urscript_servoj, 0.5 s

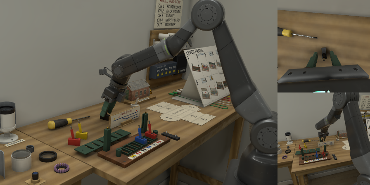R joints -5 41 78 -4 41 10, 679 -23 35, 34 -1 -94, -4 -100 0, 42. Torso joints 376. Base. Camera 104 1080 486, 36 -89 -28, -92 -39 8
servoj([-0.0841, 0.7201, 1.3643, -0.0673, 0.7079, 0.1682])
rq_move(158)
set_torso([0.376])
set_base([0.000, 0.000, 0.0000])

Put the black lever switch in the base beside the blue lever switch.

servoj([-0.0835, 0.7422, 1.3594, -0.0685, 0.6897, 0.1696])
rq_move(251)
